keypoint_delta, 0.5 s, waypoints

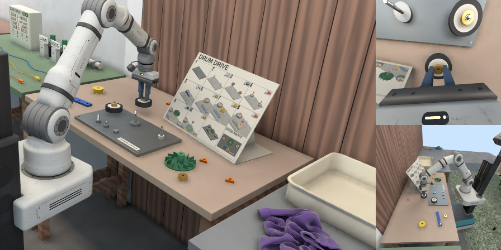R -123 640 1752, 1 100 1, -83 0 56, 22. Camera 706, 4 39 92, 99 -11 0

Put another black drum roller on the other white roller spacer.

R567466317480499509520499487
